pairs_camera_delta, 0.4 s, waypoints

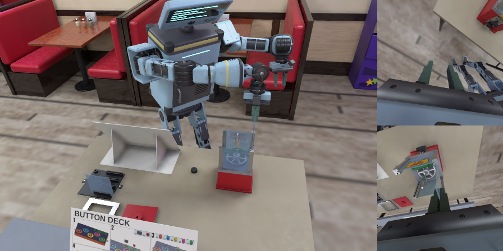R 292 -30 1240, 0 93 37, 97 9 -21, 2. L 493 -225 1523, 6 90 44, -99 10 -6, 36. Base. Camera 1074, -5 -81 -58

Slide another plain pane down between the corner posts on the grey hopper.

R: position x=+2 y=-2 z=+8 rotation rx=+0.1 ry=+0.0 rz=+0.0 grip=-2 | L: position x=-1 y=+1 z=-1 | base forward=+0 left=+0 turn_left=+0.0
